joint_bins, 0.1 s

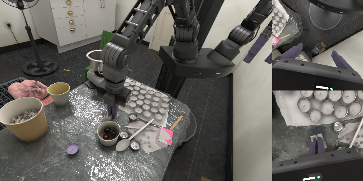R joints 44 31 -11 84 -8 50 -13, 379 -623 16, 0 0 -100, 57 82 0, 4. L joints -63 23 -23 93 -6 79 44, 387 -60 287, 0 0 -100, 0 100 0, 110. Torso joints 535. Camera 731 -681 460, -71 28 -64, 24 96 15

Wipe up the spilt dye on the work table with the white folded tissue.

131 127 128 129 129 127 125 0 128 128 128 128 128 128 128 255 128
